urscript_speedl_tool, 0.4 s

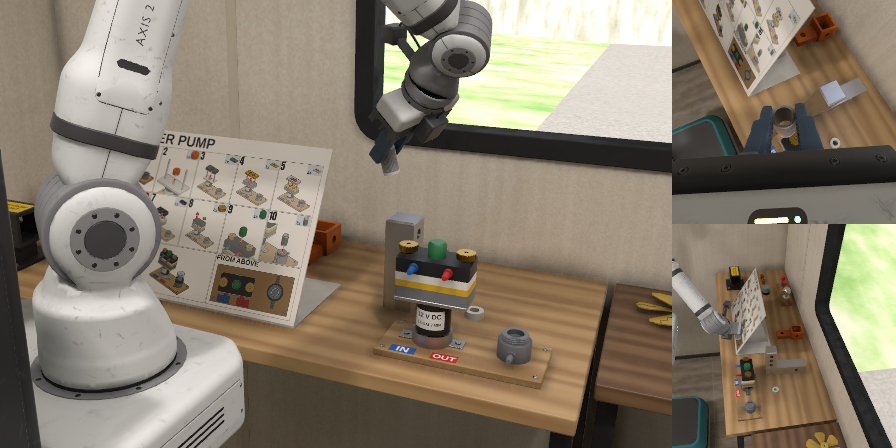R 74 254 1053, -33 74 58, 74 -18 65, 23. Base. Camera 566, 0 33 94, 100 -1 0

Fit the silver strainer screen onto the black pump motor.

speedl(in_tool([-0.206, 0.137, -0.065, -0.81, 0.17, 0.91]), a=5)
rq_move(208)
set_base([0.000, 0.000, 0.000])
